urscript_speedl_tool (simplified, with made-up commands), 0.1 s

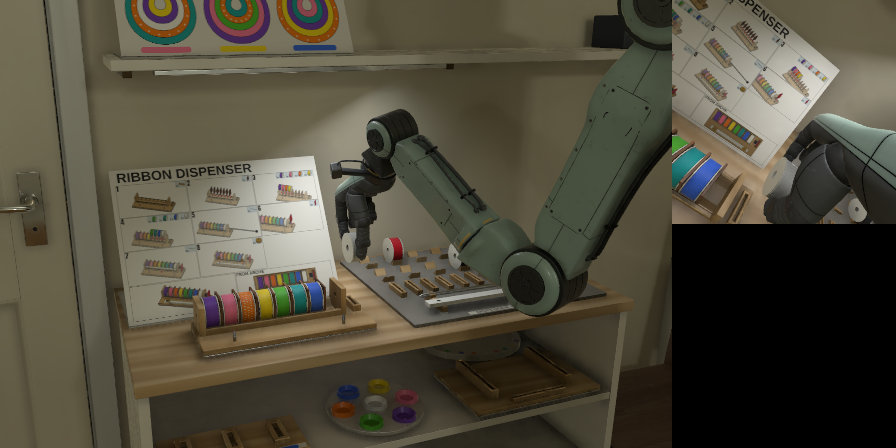R 34 410 1269, 0 100 1, -35 -1 94, 34, tips 19 20 148, 20 91 150, 8 54 76, -13 52 67. Base. Camera 542, 0 28 96, 100 0 0

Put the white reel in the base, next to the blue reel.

speedl(in_tool([0.167, -0.069, 0.029, 0.00, 0.00, 0.00]), a=5)
rq_move(213)
set_thumb([0.000, 0.000, 0.000])
set_index([0.000, 0.000, 0.000])
set_middle([0.000, 0.000, 0.000])
set_ring([0.000, 0.000, 0.000])
set_base([0.000, 0.000, 0.00])
